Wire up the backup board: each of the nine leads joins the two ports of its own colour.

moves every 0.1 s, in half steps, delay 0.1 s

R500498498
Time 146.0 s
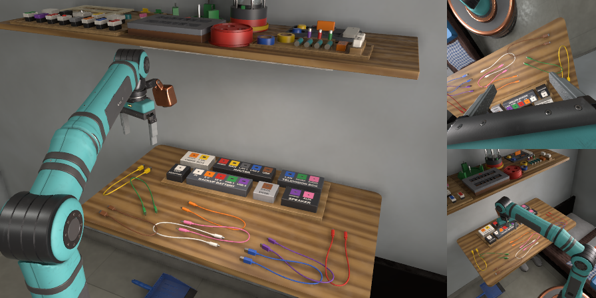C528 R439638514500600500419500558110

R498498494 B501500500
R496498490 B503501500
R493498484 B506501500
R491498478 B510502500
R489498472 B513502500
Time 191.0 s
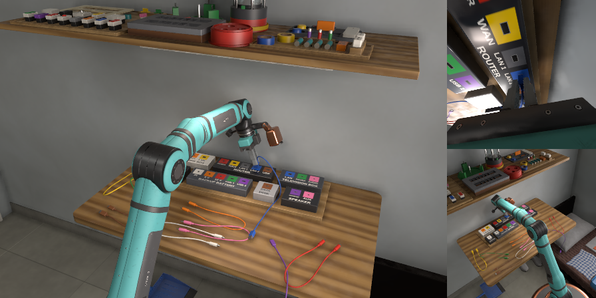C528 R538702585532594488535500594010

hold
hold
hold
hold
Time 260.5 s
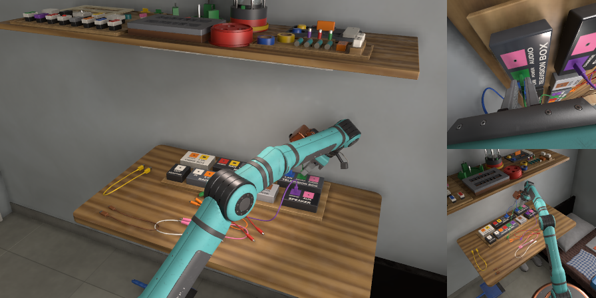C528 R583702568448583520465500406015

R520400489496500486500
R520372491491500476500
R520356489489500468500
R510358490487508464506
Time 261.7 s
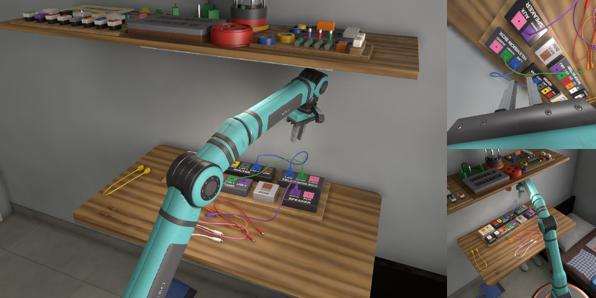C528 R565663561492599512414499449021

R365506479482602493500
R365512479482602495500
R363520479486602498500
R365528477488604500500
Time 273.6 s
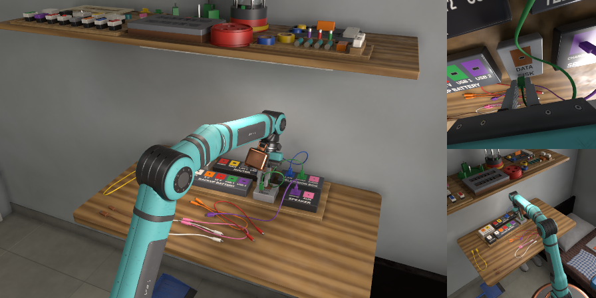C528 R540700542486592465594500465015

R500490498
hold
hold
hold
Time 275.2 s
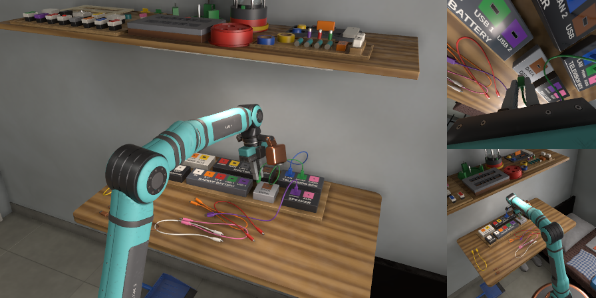C528 R536693544519597482567501575014

R480486513504394504500
R479488517502394504500
R475488519502394500500
R469492523502396498500
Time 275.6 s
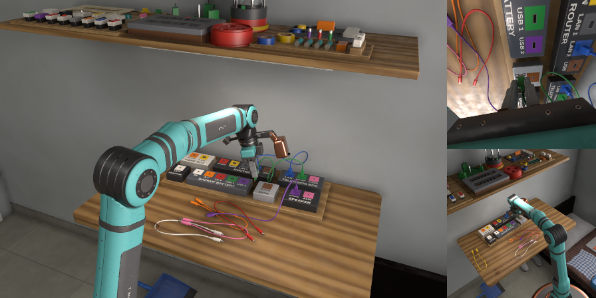C528 R533691547522598499505500600014

R459494529504396492500
R447498536506396488500
R441502542510396486500
R437504542514398486500
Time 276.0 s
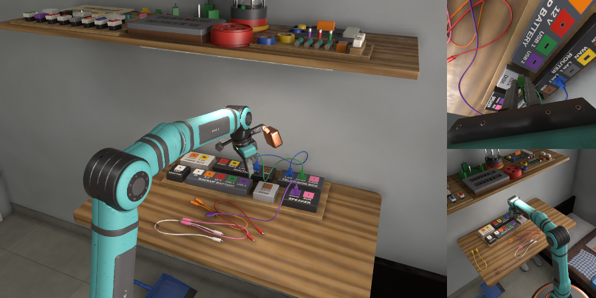C528 R526691552523596514448500585014

R437510542516404487500
R439520542516414489500
R449528536512436494500
R461532529508460498500
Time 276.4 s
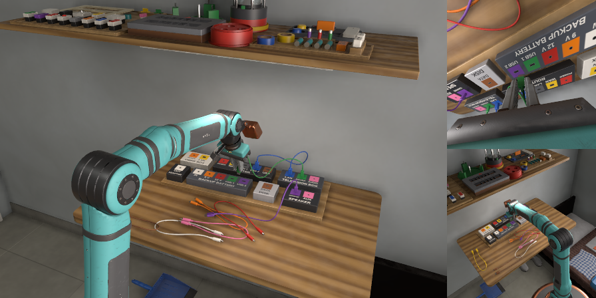C528 R516693559518593532412501547014

R477524517
hold
R496502500502498500500
hold
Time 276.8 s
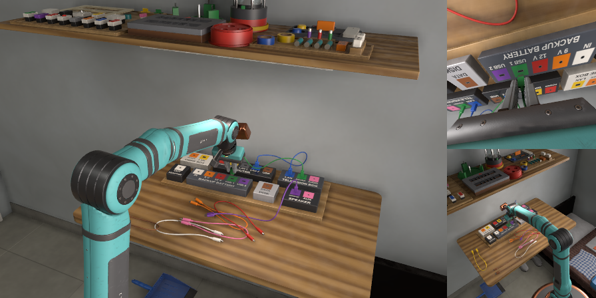C528 R513697563514592536407500536014

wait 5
R500498498
hold
hold
R502508500
R502516500
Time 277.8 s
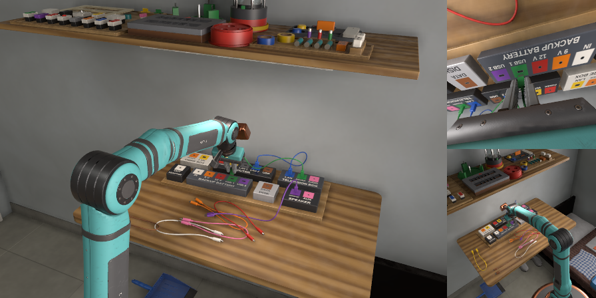C528 R512698562514592537406500535014

R502522502
R502518500
R500518500498500502500
R500522498
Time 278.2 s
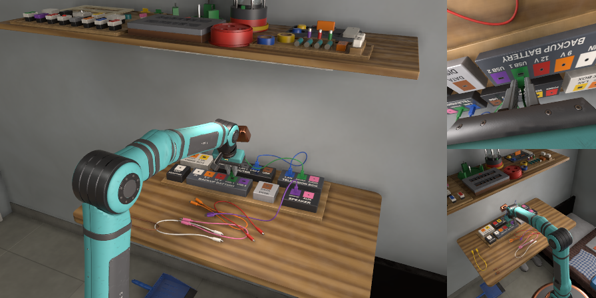C528 R513701563514592537406500535014

R500530500496500502500
R500534502
R500532502
R500524500
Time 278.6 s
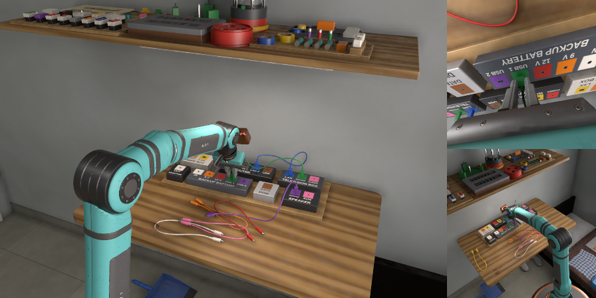C528 R513703563514592536406500535014

R500510500
R500498498498500500500
R500496498
hold
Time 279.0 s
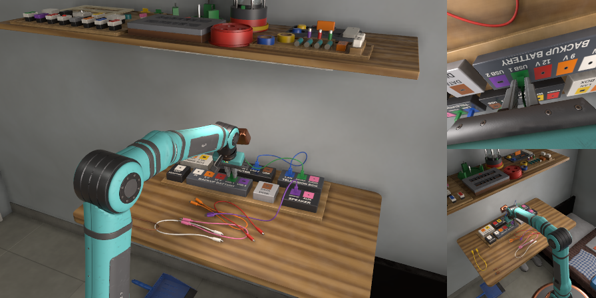C528 R513703563513592536406500535014

R500496496502500500500
hold
hold
hold
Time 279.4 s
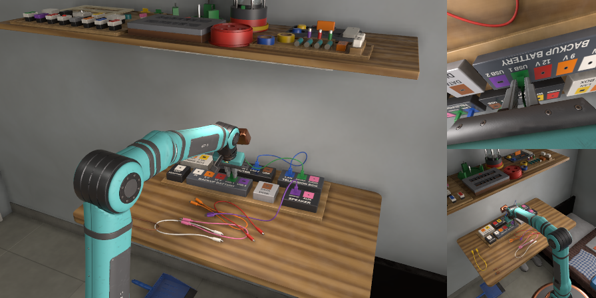C528 R513703563513592537406500535014

R500496498500500500510
R500496498498500500509
hold
hold
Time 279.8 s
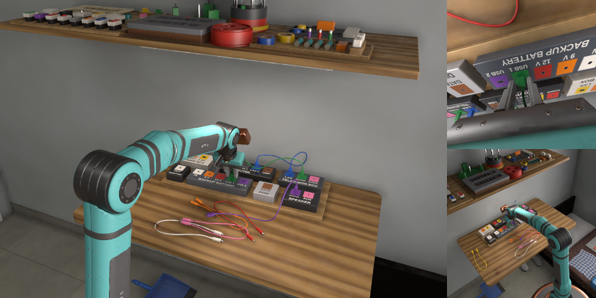C528 R513703563513592536406500535023

R498484494
R496464488
R493430480498500500500
R491396474490500504500
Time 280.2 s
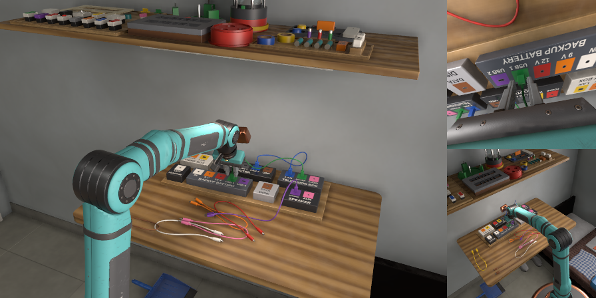C528 R513700562513592536406500535023

R491370472484500507500
R491354474478500509500
R485356476474494509504
R475366481468486509500
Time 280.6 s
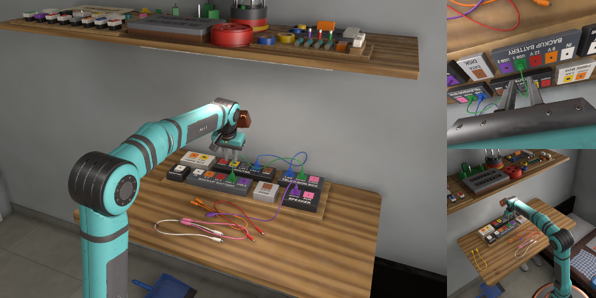C528 R511677558509596526406500535023

R470398489468480509500
R468436497474476507500
R468470503480476507500
R468492505484474505500
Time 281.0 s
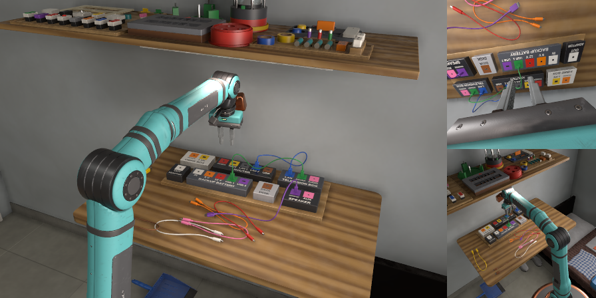C528 R506664557503599512403500523027

R456500510484462503500
R435508518484440501500
R409514525486418498500
R393518530490404498500
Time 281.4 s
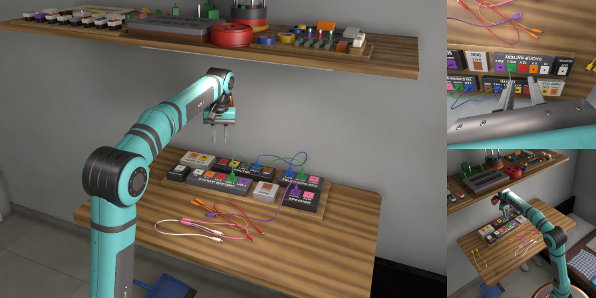C528 R497665559500600503400501494027

R385522532494398500500
R381522532496396500500
R381524534498394500500
R381524532500394500500
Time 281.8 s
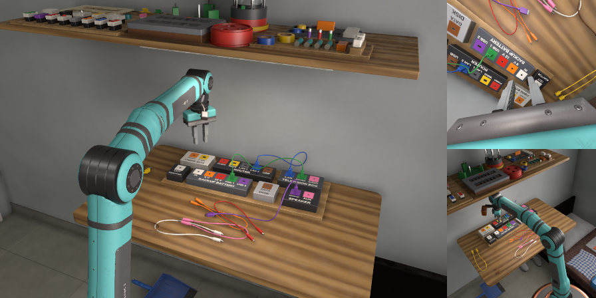C528 R480668565501600500416500445027

R383524532500394502500
R383524532500394502500
R383524534500394502500
R383526534500394502500
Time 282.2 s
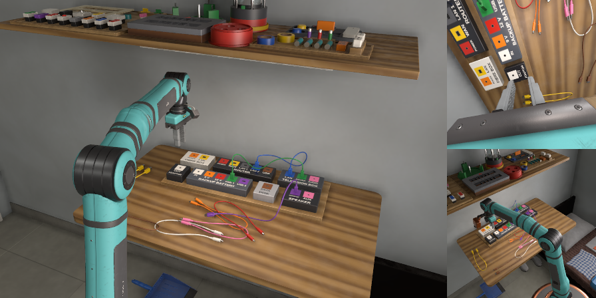C528 R458673571501600500470500405027

R383526532500394502500
R383526532500394500500
R385530532502396498500
R385536532504396494500
